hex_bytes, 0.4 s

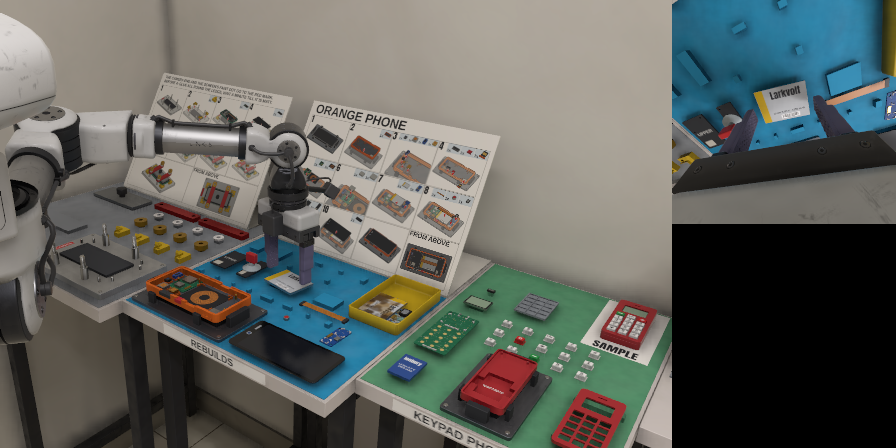R -66 512 1010, 1 100 -1, 70 -1 -72, 79. Base. Camera 550, 1 39 92, 100 -3 0

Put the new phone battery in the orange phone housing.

8087F38948008007F2492800800800
